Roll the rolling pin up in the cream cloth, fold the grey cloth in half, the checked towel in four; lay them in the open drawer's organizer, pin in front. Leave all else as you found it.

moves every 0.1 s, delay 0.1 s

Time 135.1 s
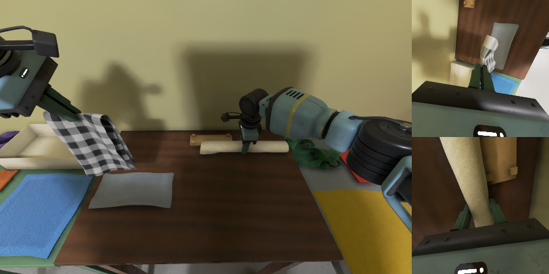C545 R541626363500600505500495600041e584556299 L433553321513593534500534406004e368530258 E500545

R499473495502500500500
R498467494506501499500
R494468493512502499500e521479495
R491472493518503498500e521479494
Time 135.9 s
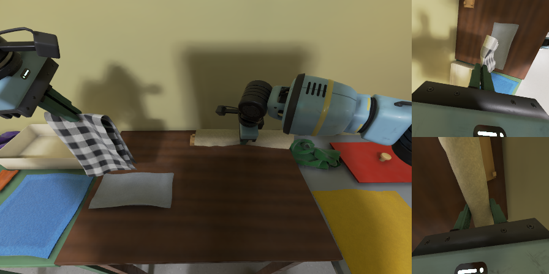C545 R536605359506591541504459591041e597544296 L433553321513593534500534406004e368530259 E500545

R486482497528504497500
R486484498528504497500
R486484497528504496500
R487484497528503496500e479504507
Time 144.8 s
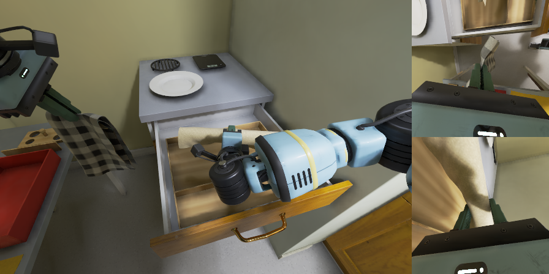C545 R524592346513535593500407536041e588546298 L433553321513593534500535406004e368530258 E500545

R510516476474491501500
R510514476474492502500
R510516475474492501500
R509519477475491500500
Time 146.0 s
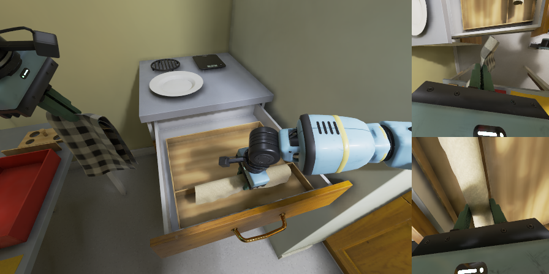C545 R535628325496599515473485595041e605549292 L433553321513593534500534406004e368530258 E500545

R503520490492500498500e493511502
R503515490494500498500
R502510492495500498500
R501504497497500499500
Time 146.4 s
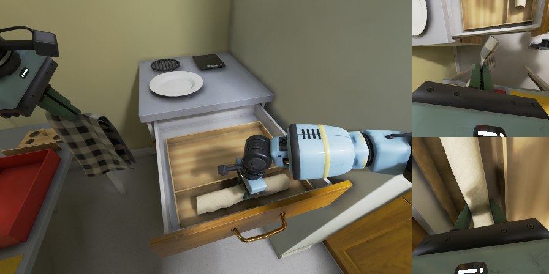C545 R536638321499600503472497596041e602554293 L433553321513593534500535406004e368530258 E500545

hold
hold
R500500499500500500521
hold
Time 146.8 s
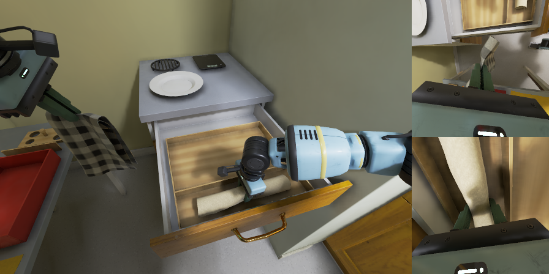C545 R536639321500600500472500596041e602554293 L433553321513593534500535406004e368530259 E500545

hold
hold
hold
R500499500
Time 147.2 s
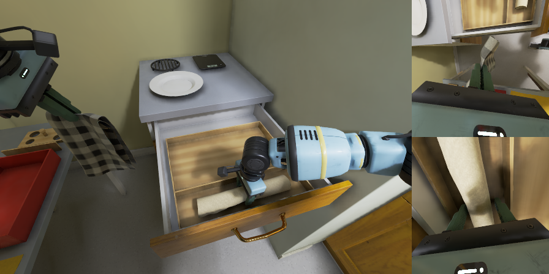C545 R536639320500600500472500596062e602554293 L433553321513593534500535406004e368530259 E500545

R500497500
R500487500
R500473500
R501461501 L502501503
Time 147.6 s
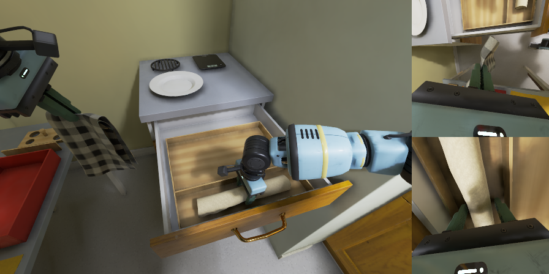C545 R536637320500600500472500596062e602553293 L433553321513593534500534406004e368530258 E500545

R502454500500501501500e509474497 L506502507501499500500
R503453500501502502500e511473495 L515505517501498500500
R505457499502503502500 L524508527502497500500
R507462499502503503500 L531511535503496501500
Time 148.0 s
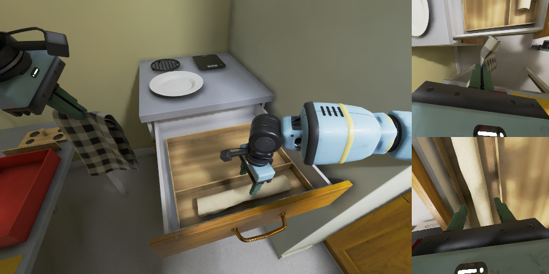C545 R537618320498600501474499596062e606543291 L436554324513593535502535406004e371529262 E500545

R507463499502504504500 L535513539504495501500
R507464498502504504500 L537513541504494500500
R507464498503504504500e515483488 L537513542504494500500e537498532
R507464499503504504500e515484487 L536513542504495500500
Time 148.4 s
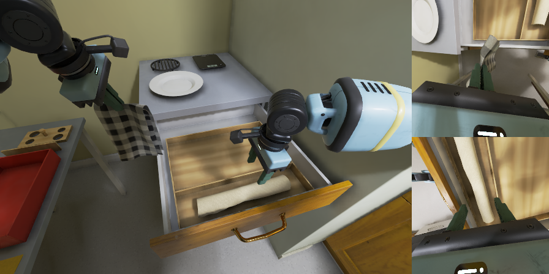C545 R539601320493600505479494598062e613536287 L450559341509591540509539408004e383529277 E500545

R507463499502504504500e514485487 L536512542505495500500
R507465499502504504500e513486487 L535512541505495500500
R507467499502504504500 L534512539504495500500
R506473499502503503500 L528509531503496500500
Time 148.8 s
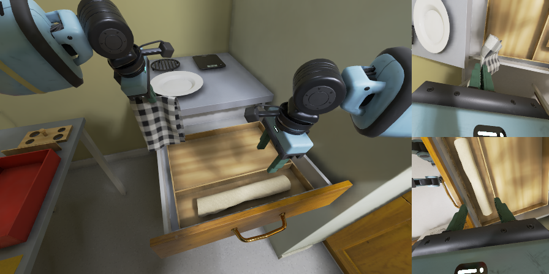C545 R543586319487599509486489598062e619530281 L465565359506589545516544412004e400529290 E500545

R504481499 L519506522503497500500
R501490499501501501500 L510503513
R500496500
hold
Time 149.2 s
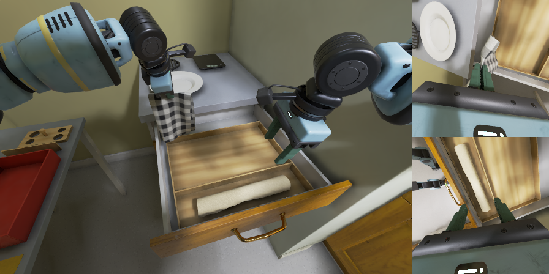C545 R544577319485598512489486598062e622527278 L474568369503588548520547414004e412531296 E500545

R500500500
hold
hold
hold
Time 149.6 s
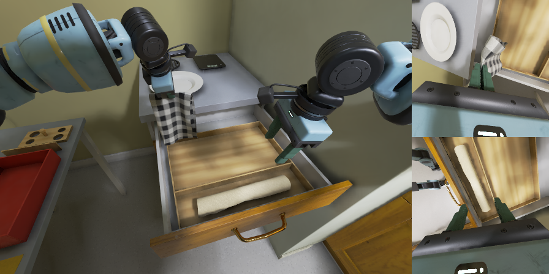C545 R544577319484598512490486598062e622527278 L474568369503587548520547414004e412531296 E500545

hold
hold
hold
hold
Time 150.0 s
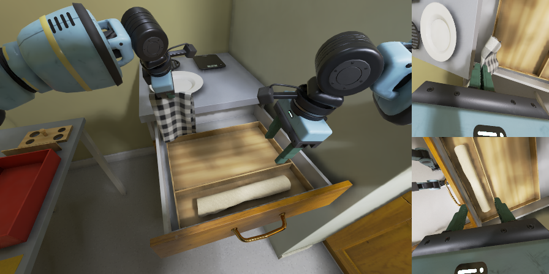C545 R544577319484598512490486598062e622527278 L474568369503587548520547414004e412531296 E500545

hold
hold
hold
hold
